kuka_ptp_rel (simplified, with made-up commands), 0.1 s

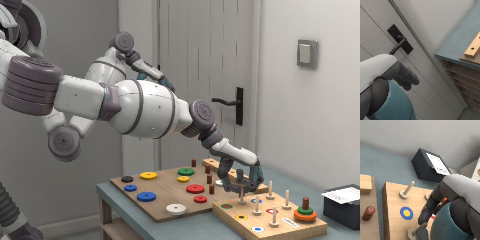R joints 94 58 -91 90 -137 49 -118, 832 -403 62, 7 -2 -100, 98 -18 7, 0, tips 24 45 133, 27 71 136, 9 56 79. L joints 43 -23 17 138 -19 -115 -32, 561 217 207, 0 0 -100, -100 0 0, 119, tips 21 13 152, 30 -130 154, 6 -130 154. Torso joints 495. Base. Camera 634 -1710 571, 2 97 -22, 100 -2 0

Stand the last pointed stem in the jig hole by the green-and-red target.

R: SET_thumb({thumb_x -0.2, thumb_y -1.2, thumb_z 0.1})
